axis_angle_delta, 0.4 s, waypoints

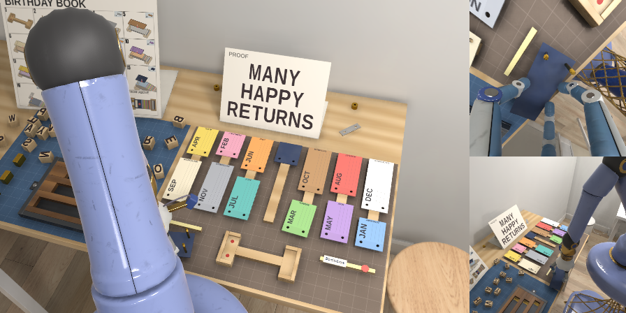R 310 173 37, 0 0 -100, -99 -15 0, 47, tips 0 -41 148, 22 15 149, -21 16 149. Base. Camera -57 -171 896, 58 24 -78, 30 -95 -7

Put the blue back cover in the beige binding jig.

position: 1.1 -2.1 3.7; rotation: 0.00 -0.01 -1.00 29.1; gripper: 3.1; thumb: 0.0 1.5 -0.5; index: -0.5 -1.3 -0.3; middle: 0.2 -0.6 -0.1
base: 0.0 0.0 0.0
